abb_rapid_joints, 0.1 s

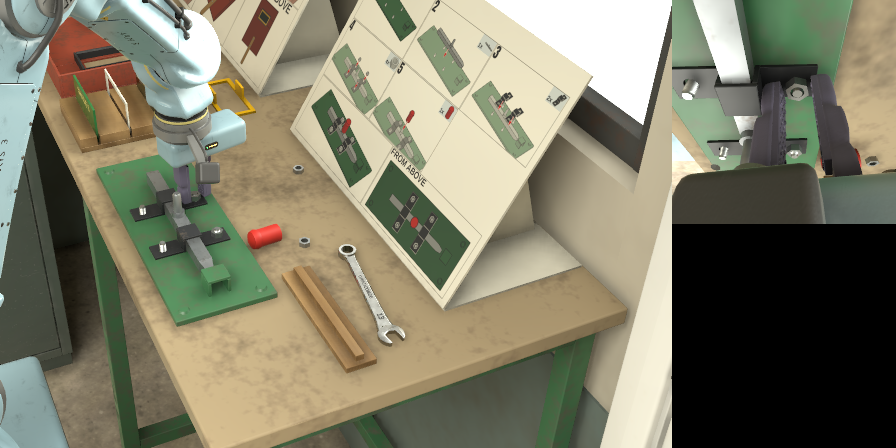R joints -23 20 17 116 -22 52 -70, 404 257 947, 1 1 -100, 98 20 1, 17. Torso joints 459. Camera 111 -741 1667, 36 72 -60, 90 -43 2
MoveAbsJ [-22.9,20.0,17.2,115.5,-22.2,52.4,-70.3], vmax, fine, tool0;
g_MoveTo 17.1;
Set_torso [459.0];

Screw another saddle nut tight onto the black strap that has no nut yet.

MoveAbsJ [-22.8,20.2,17.5,115.4,-22.3,52.3,-71.4], vmax, fine, tool0;
g_MoveTo 0.1;
